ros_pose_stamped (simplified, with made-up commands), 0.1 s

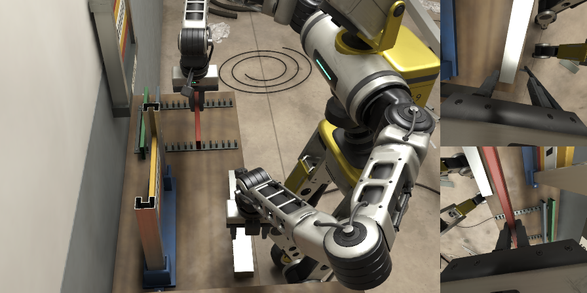R 365 -167 990, -2 -9 -100, 98 -20 -1, 12. L 321 161 857, -3 -12 -99, -97 23 0, 61. Base. Camera 548 744 1790, -18 -67 -72, -97 26 0
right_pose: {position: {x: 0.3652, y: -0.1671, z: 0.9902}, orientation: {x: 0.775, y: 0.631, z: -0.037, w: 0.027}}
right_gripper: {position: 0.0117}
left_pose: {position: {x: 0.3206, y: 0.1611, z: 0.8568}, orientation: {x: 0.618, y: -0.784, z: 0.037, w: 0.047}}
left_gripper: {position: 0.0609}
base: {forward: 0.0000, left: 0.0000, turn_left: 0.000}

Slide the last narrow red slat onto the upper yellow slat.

right_pose: {position: {x: 0.3877, y: -0.1297, z: 1.0252}, orientation: {x: 0.775, y: 0.631, z: -0.035, w: 0.027}}
right_gripper: {position: 0.0000}
left_pose: {position: {x: 0.3205, y: 0.1613, z: 0.8566}, orientation: {x: 0.618, y: -0.784, z: 0.038, w: 0.047}}
